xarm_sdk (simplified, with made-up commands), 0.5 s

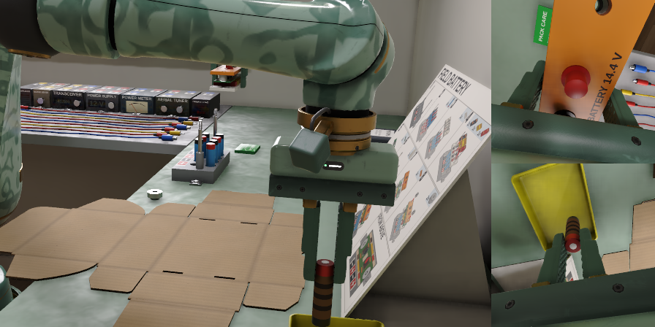R 473 -670 110, -1 -1 -100, -90 44 0, 17. L 629 241 165, 0 -1 -100, -90 44 0, 59. Base. Camera 240 -1140 352, 29 92 -26, 96 -29 3
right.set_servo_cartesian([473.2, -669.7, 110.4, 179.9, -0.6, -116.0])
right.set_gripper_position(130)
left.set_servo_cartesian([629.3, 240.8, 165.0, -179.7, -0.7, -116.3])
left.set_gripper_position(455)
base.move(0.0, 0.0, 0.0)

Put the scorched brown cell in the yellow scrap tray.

right.set_servo_cartesian([473.2, -668.2, 100.6, 180.0, -0.7, -116.1])
right.set_gripper_position(0)
left.set_servo_cartesian([629.3, 241.2, 165.6, -179.7, -0.7, -116.3])
left.set_gripper_position(377)
base.move(0.0, 0.1, 0.0)
